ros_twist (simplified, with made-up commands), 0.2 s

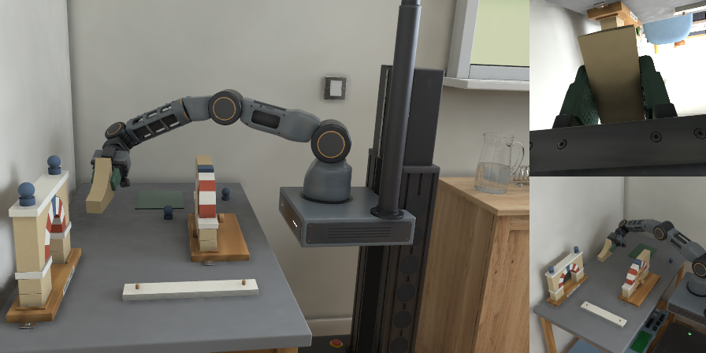R 692 -11 124, 16 84 -52, -98 19 0, 40. Base. Camera 504 1375 510, -18 -95 -25, -98 17 5

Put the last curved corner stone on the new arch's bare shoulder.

twist: {linear: {x: -0.084, y: 0.069, z: 0.113}, angular: {x: -0.44, y: 0.06, z: 0.99}}
gripper: {position: 0.001}
cmd_vel: {linear: {x: 0.000, y: 0.000}, angular: {z: 0.00}}
